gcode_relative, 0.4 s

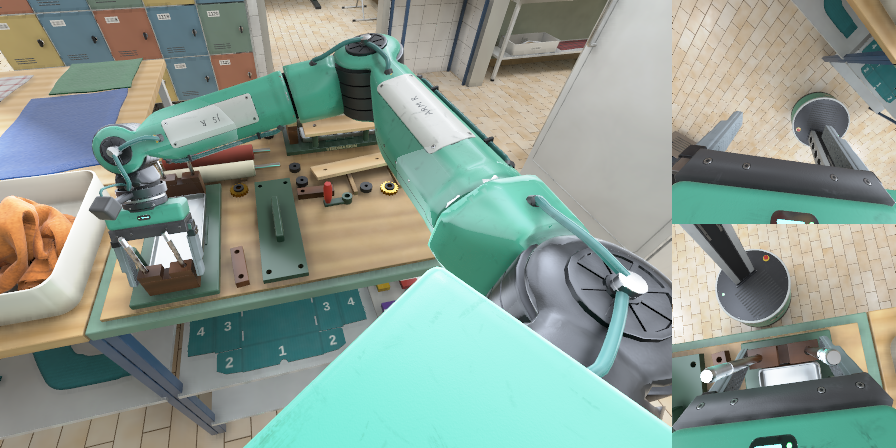R 539 -66 67, -40 24 -88, 51 86 0, 95. L 442 455 300, 0 0 -100, 0 -100 0, 110. Base. Head -44 47. Camera 112 -53 534, 49 -47 -73, -69 -72 0

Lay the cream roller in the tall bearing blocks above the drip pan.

T1 G91 G1 X16.7 Y-11.0 Z34.4 A0.3 B-0.2 C-1.0 S94.7
